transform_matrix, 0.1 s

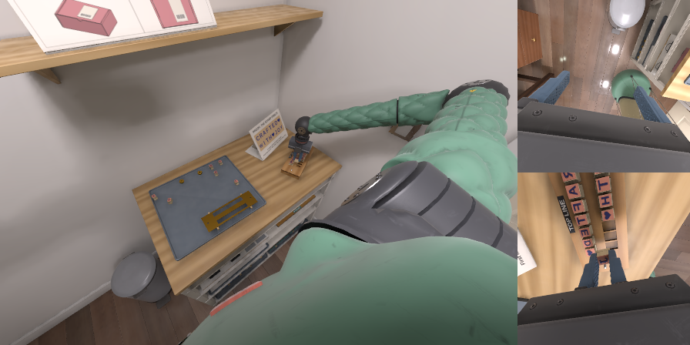R 530 -648 87, 0 0 -100, -90 -43 0, 18. L 522 505 285, 0 0 -100, 0 -100 0, 110. Base. Head -38 49. Camera 118 -49 783, 51 -40 -76, -62 -78 0
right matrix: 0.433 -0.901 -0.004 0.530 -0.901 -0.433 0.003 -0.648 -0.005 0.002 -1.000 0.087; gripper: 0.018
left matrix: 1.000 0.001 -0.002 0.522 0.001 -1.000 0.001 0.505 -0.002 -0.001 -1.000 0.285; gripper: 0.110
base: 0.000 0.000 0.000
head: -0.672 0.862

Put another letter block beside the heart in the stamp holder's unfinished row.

right matrix: 0.393 -0.919 0.002 0.528 -0.919 -0.393 -0.001 -0.683 0.002 -0.001 -1.000 0.082; gripper: 0.009
left matrix: 1.000 0.001 -0.001 0.522 0.001 -1.000 0.000 0.505 -0.001 0.000 -1.000 0.285
head: -0.670 0.862
